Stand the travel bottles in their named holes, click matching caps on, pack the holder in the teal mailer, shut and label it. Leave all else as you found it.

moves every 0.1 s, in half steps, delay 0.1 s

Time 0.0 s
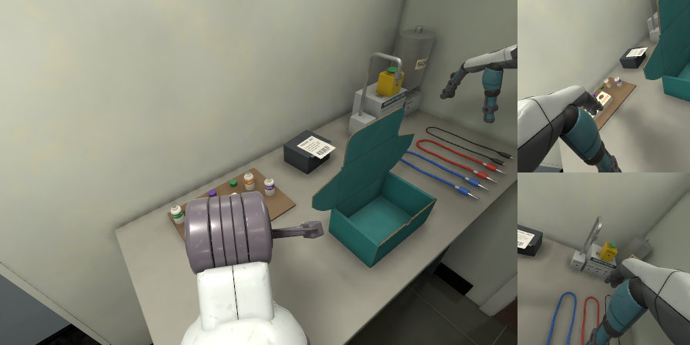C541 R637599421500600500475500597119t521486652i530630654m506630655e724623374 L488615323500600500525500403119t521513652i530370654m506370654e508626208

hold
R500494500 L500494500
R500480500e502478500 L500480500e500482500
R500460500e500460498 L500462500502500500500e500466500
R500442498502500500500e497448495 L500446500e498452500
R500438498e489452494 L500440498e496446501
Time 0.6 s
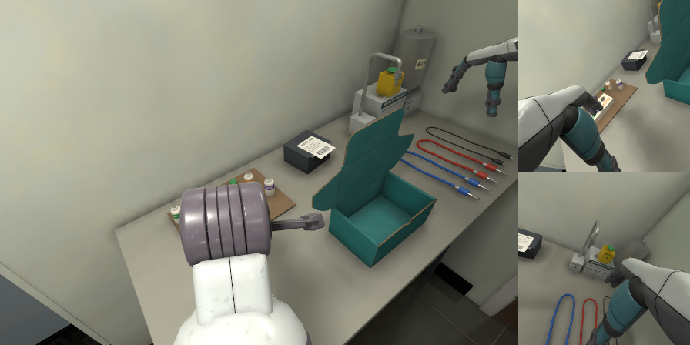C541 R637593422500600500475500597119t521486652i530630654m506630655e724619374 L488609324500600501525501403119t521513652i530370654m506370654e508622208

R500440500e487454492 L500442500e496446501
R500448500e489456490 L500448500e498450500
R500456500e492462487 L500456500e502456498
R500456500e488462484 L500454500e500454498
R500462500e486466482 L500460500e503454496
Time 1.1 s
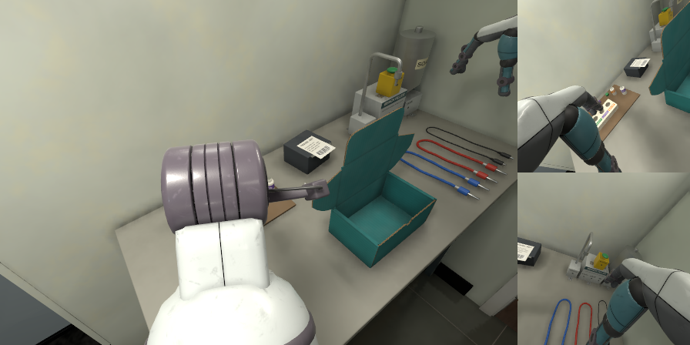C541 R637579421500600501475499597119t521486652i530630654m506630655e721607372 L488595323500600501525501403119t521513652i530370654m506370654e508609208

R500478500e493476477 L500474500e507462495
R500498502e497492481 L500494500498500500500
R500506502498500500500
L500506500
hold
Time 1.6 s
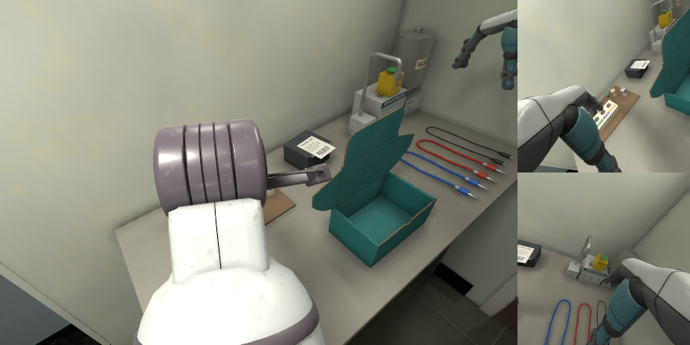C541 R637577421500600500475501597119t521486652i530630654m506630655e719603368 L489592323500600499525499403119t521513652i530370654m506370654e509602207

hold
hold
R483500518e510474512
R464502539e519446525
R444502565e502434531
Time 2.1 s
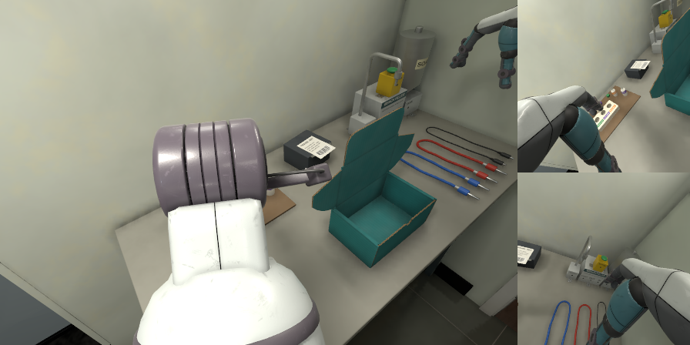C541 R635576423500600500475500597119t521486652i530630654m506630655e720602369 L488592323500600500525500403119t521513652i530370654m506370654e509602207

R430506577e468448524
R423506584e443460516
R424504580e436466511
R440502566e448472509
R457502546
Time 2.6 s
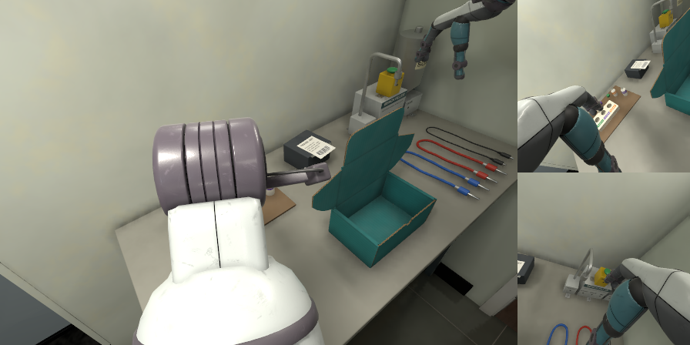C541 R619577442501600499475502597119t521486652i530630654m506630655e711588374 L488592323500600500525500403119t521513652i530370654m506370654e508602207

R478500525
hold
hold
hold
R500500500
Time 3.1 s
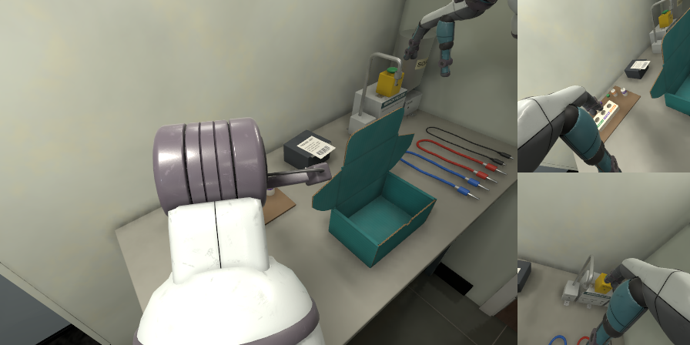C541 R615578447500600500475500597119t521486652i530630654m506630655e706585375 L488592323500600500525500403119t521513652i530370654m506370654e508602207

B500501500
B500503500
B500506501
L498500500 B500508501
B499508501
B499507500
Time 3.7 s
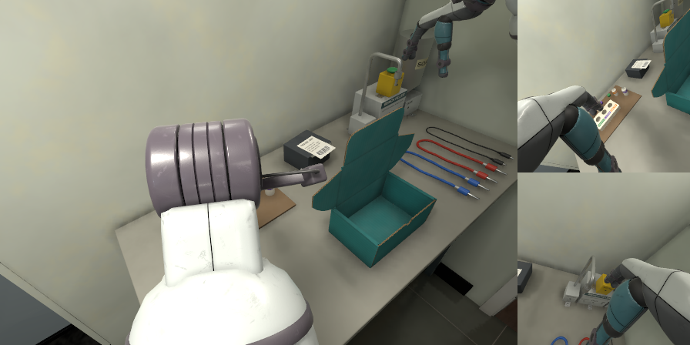C541 R613578446500600500475500597119t521486652i530630654m506630655e704586375 L487591323500600500525500403119t521513652i530370654m506370654e507602207

hold
hold
B500500501
B500502501
B500504501
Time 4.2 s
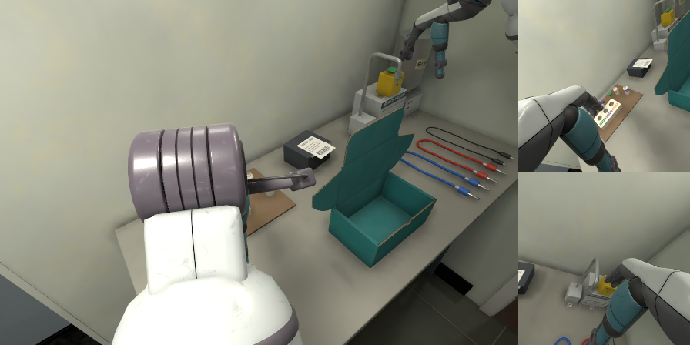C541 R611578446500600500475500597119t521486652i530630654m506630655e702585374 L485591322500600500525500403119t521513652i530370654m506370654e505602206

B500505500
B500505500
B500505500
B500505501
B500505501
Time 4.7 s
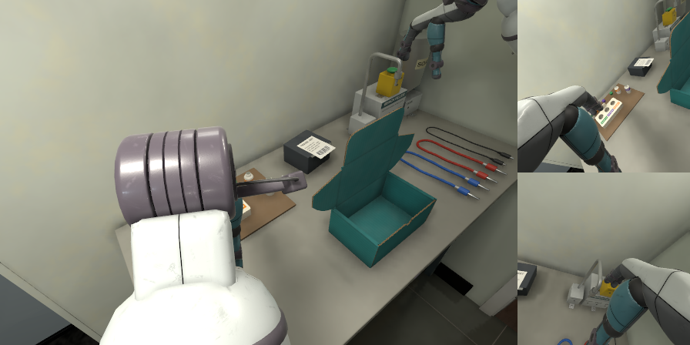C541 R608578445500600500475500597119t521486652i530630654m506630655e700586374 L482592321500600500525500403119t521513652i530370654m506370654e503602205

B500505501
B500504500
B499504500
hold
hold
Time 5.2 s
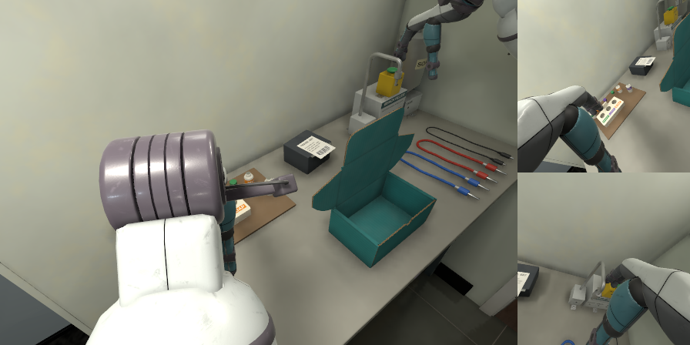C541 R606578444500600500475500597119t521486652i530630654m506630655e698585373 L480592320500600500525500403119t521513652i530370654m506370654e501602204

hold
hold
hold
hold
hold
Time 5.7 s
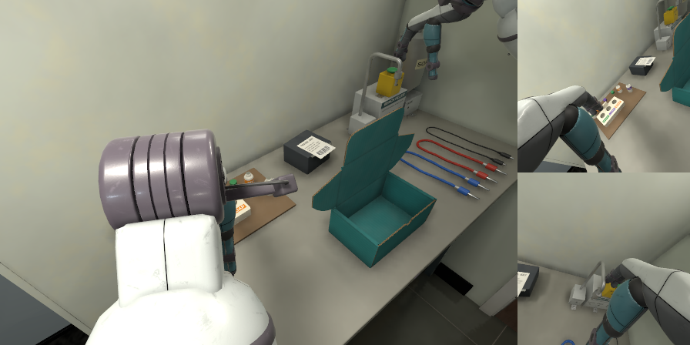C541 R606578444500600500475500597119t521486652i530630653m506630655e697586373 L480592320500600500525500403119t521513652i530370654m506370654e501602204

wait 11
Ri501499500
hold
hold
R515486494
R529472484
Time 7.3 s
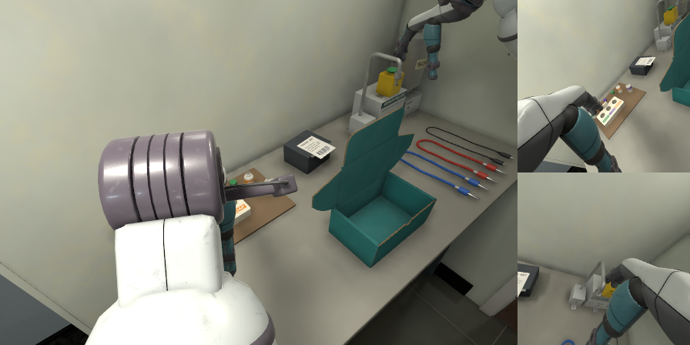C541 R606578444500600500475500597119t521486652i530629653m506630655e697586373 L480592320500600500525500403119t521513652i530370654m506370654e500602204

R537452465i500501500
R536442447
R534436436i499500500
R529440438e529470510
R523452451e538456514
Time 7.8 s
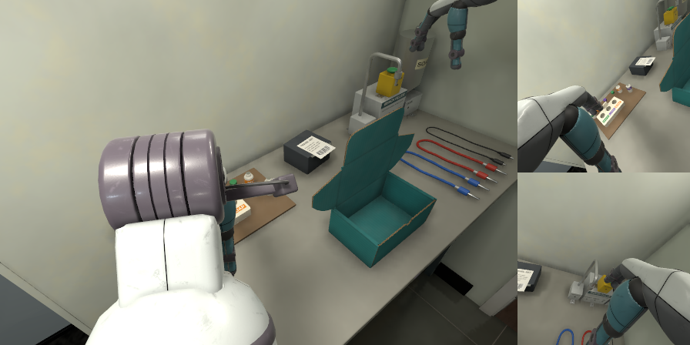C541 R613567434500600500475500597119t521486652i530630653m506630655e703584374 L480591320500600500525500403119t521513652i530370654m506370654e501602204

R519464466e538452514
R511482483e523472507
hold
hold
hold
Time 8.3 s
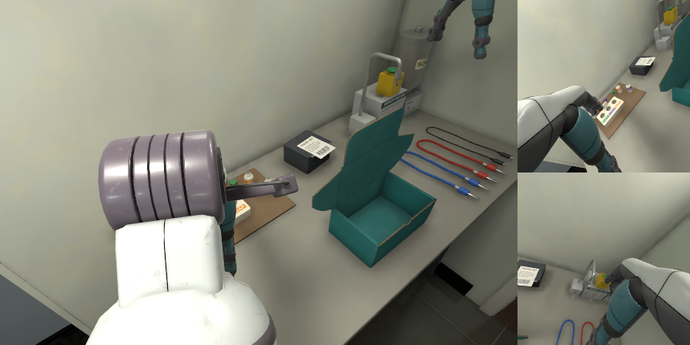C541 R617559427500600500475500597119t521486652i530630653m506630655e710577376 L480591320500600500525500403119t521513652i530370654m506370654e500602204

hold
hold
hold
B500502500
B500506501
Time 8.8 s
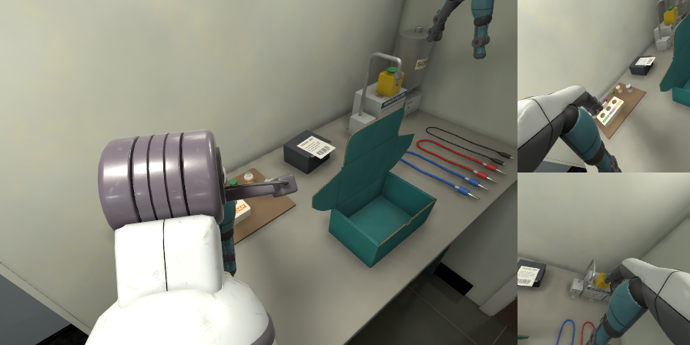C541 R617559427500600500475500597119t521486652i530630653m506630655e709576376 L480591320500600500525500403119t521513652i530370654m506370654e500602204

B499510501
B499515502
B499519502
B499523503
B499526503
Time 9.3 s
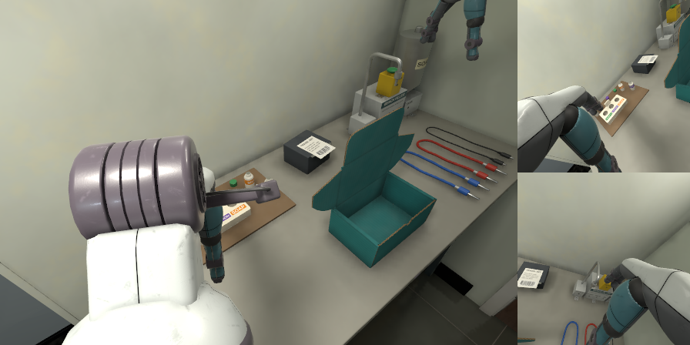C541 R611559425500600500474500597119t521486652i530630653m506630655e703577374 L474591317500600500526500403119t521513652i530370654m506370654e495602201

B499529503
B498532503
B498535504
B498538505
B498539505
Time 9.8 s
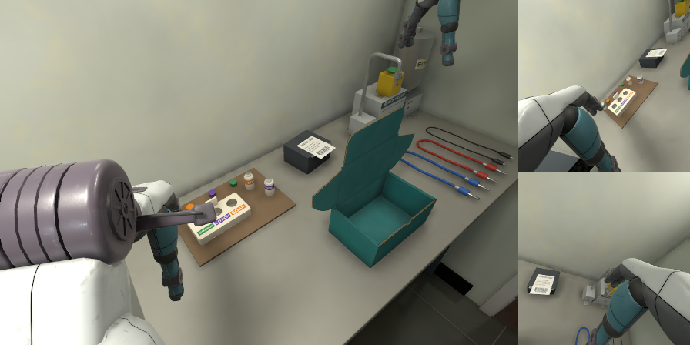C541 R595559420500600500473500596119t521486652i530630653m506630655e688577370 L459591311500600500527500404119t521513652i530370654m506370654e481602195

B498541505
B498541504
B498542505
B497541505
B497541505
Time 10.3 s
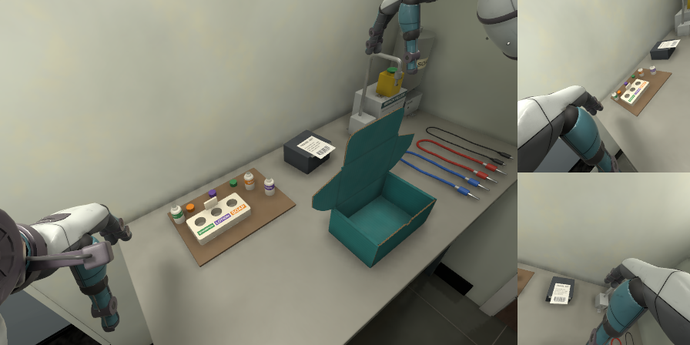C541 R572559412500600500471500596119t521486652i530630653m506630655e666577364 L438592301500600500529500404119t521513652i530370654m506370654e463602186

B498540504
B498539504
B498537504
B498534504
B499532504
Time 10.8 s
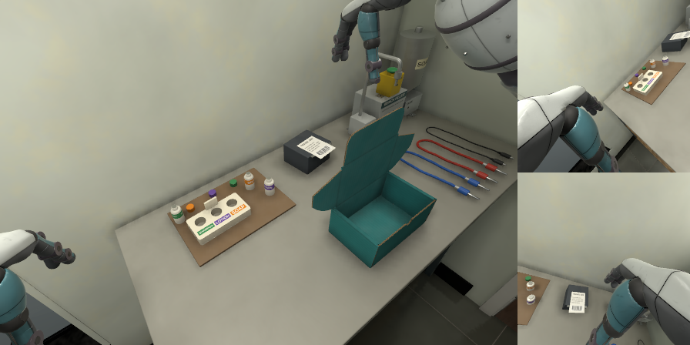C541 R550559405500600500470500595119t521486652i530630653m506630655e645577358 L418592291500600500530500405119t521513652i530370654m506370654e445602176

B499529504
B499525503
B499521502
B499517502
B499513502
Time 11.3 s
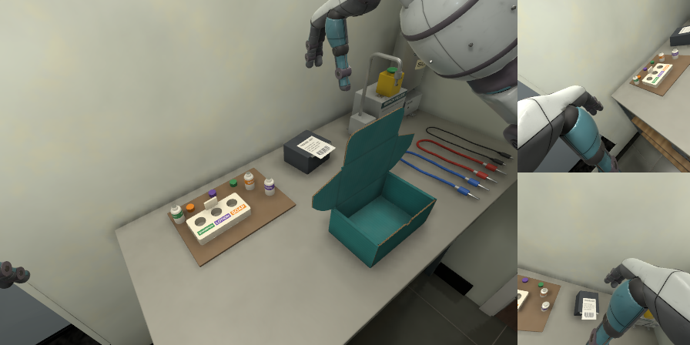C541 R535559399500600500469500595119t521486652i530630653m506630655e630577354 L404592284501600500531500405119t521513652i530370654m506370654e432602170

B499509501
hold
hold
hold
hold
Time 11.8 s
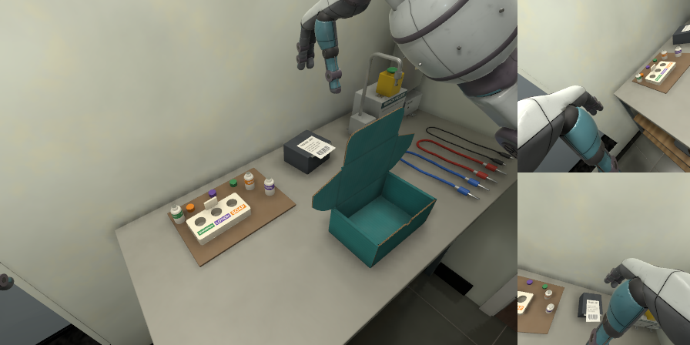C541 R530559397500600500469500595119t521486652i530630653m506630655e626576353 L400592282500600500531500405119t521513652i530370654m506370654e428602168

hold
hold
hold
hold
R502500500
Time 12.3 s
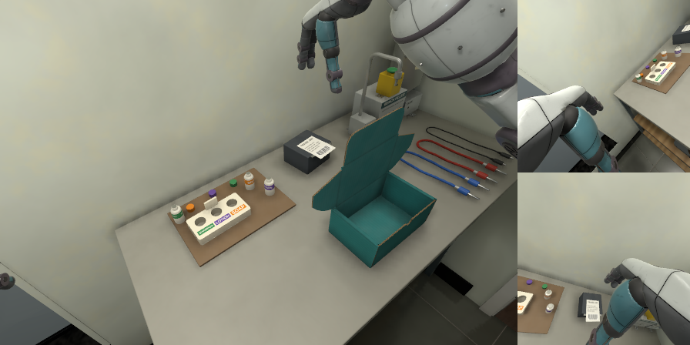C541 R531559398500600500469500595119t521486652i530630653m506630655e626577353 L400592282500600500531500405119t521513652i530370654m506370654e428602168

hold
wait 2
Li501500500
Li502500500m501500500
Li503500500m502500500
Lm503500500
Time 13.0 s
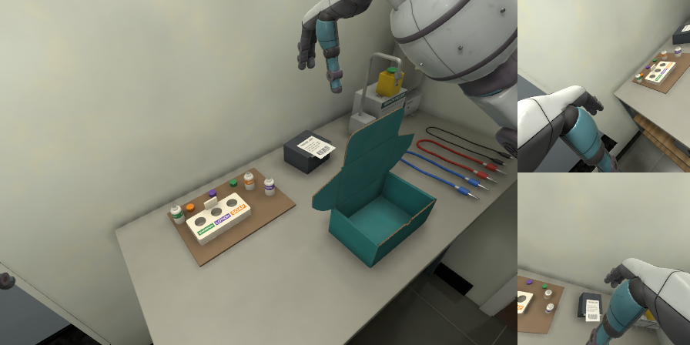C541 R531559398500600500469500595119t521486652i530630653m506630655e626577353 L400592282500600500531500405119t521514652i531371654m506370654e428602168

hold
hold
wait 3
Ri498500500m500488500
Ri496500500m500458491
Ri494500500m501434464
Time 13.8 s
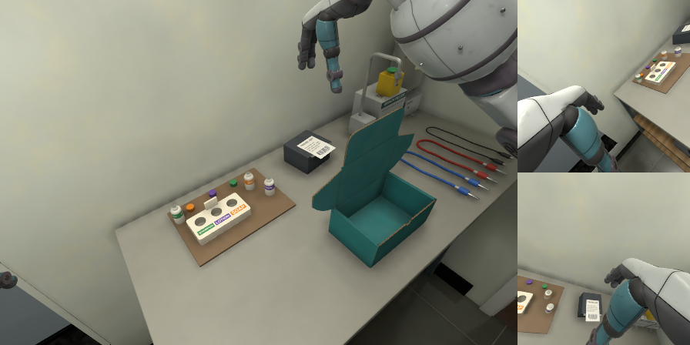C541 R531559398500600500469500595119t521486652i529630653m506627655e626577353 L401592282500600500531500405119t521514652i533371654m509370654e428602168

Ri494500500m503444446
Rm501472457
Rm500492477
Rm501498490
hold
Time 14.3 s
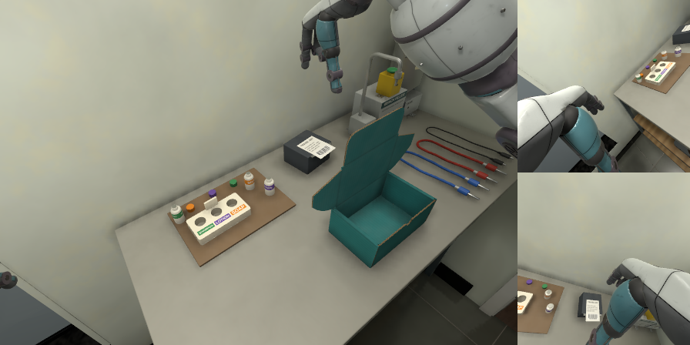C541 R531559398500600500469500595086t521486652i522629653m508555598e626577353 L401592282500600500531500405119t521514652i533371654m509370654e428602168

hold
hold
hold
L515506518500506500500i501503501m500501500
L531514537500512500500t500496501i501507501m500504500
L550520560500518500500t500493501i500510501m500507500
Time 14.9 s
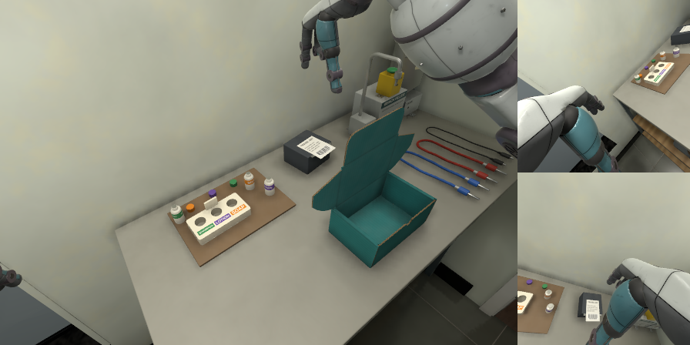C541 R531559397500600500469500595085t521486652i522630652m509554593e626577353 L402592284500600500529500404119t521514652i534372654m509371654e428602168

L560526573500522500500t500491501i500510500m500510500
L567528583500524500500t500490500i500509499m500510500
L569528583500524500500t500490500i500509500m500511500
L571528583502526498500t500490500i500510500m500511500e475472545
L571528583502526498500t500490500i500511500m500511500e480484554
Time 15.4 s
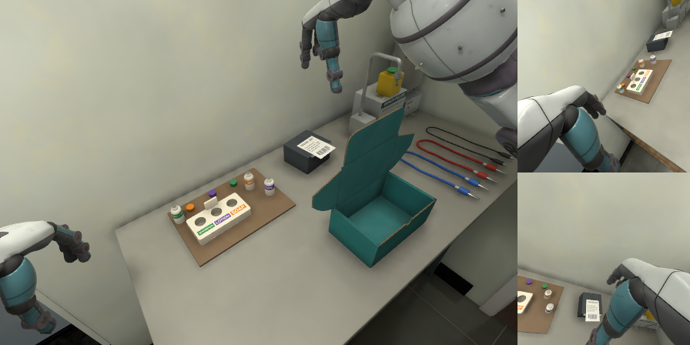C541 R531559398500600500469500595085t521486652i522630652m509554593e626576353 L418599303499600498510498401090t522498653i534389655m509386654e422594175

L570530585502526498500t500489500i500511500m500510500e486502567
L568528585502524498500t500489500i500510500m500510500e494518580
L570530587502526498500t500489500i500505500m500510500e503538589
L570530587502526498500t500491500i500505500m500505500e512548597
L570528585502526498500t500498500m500505500e518550600
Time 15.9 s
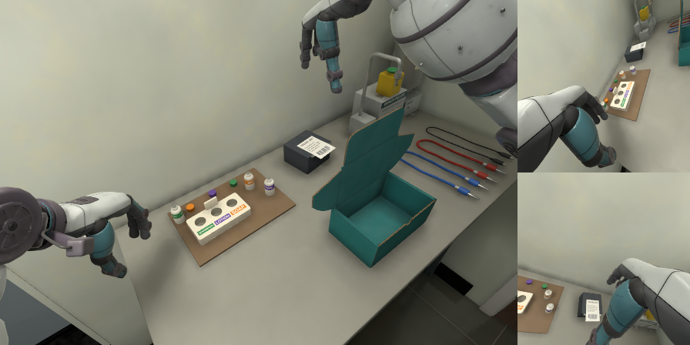C541 R531559398500600500469500595085t521486652i522630652m509554593e626576353 L436606323500600499488499401057t522481653i534404655m509403655e420594193

L570530585502524500500t500498500
L571528583502524500500t500498500i500502500
L570528585502526500500t500490499i500505499m500505499
L568528585502526500500t500499500i500499500m500501500
L569530583500526500500i500498500m500499500
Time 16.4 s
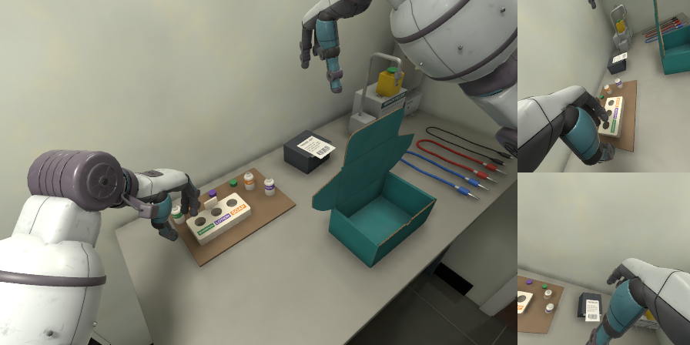C541 R531559398500600500469500595085t521486652i522630652m509554593e626576353 L454613344500600499466499406044t522474653i533410654m509409654e425605218

L569528583500524500500
L571528583502524500500
L570528585502524498500
L569528583502526498500
L569528583502526500500
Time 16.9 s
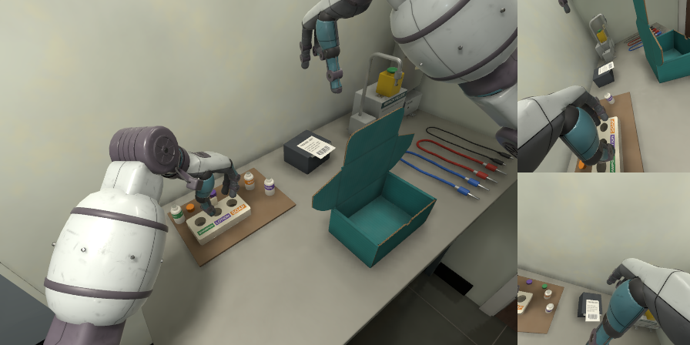C541 R531559398500600500469500595085t521486652i522630652m509554593e626576353 L471620365500600499447499415050t522477653i534407654m509407654e436611242

L569528583502524500500
L568528585502524500500
L569528583502524500500
L567528581500524500500
L564526576500522500500
